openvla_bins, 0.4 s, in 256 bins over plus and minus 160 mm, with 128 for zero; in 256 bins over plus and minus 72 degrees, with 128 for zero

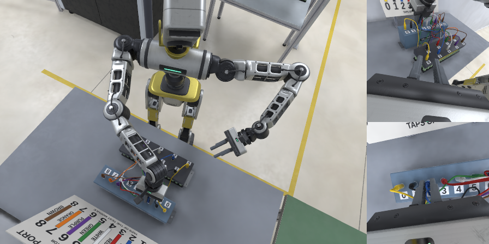R -143 326 897, -23 72 66, -92 -38 10, 12. L 135 128 927, -87 46 20, -36 -85 39, 26. Base. Camera 1102, 9 -45 -89

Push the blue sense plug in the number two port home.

127 130 132 128 128 128 0 128 128 128 128 128 128 60 128 128 128
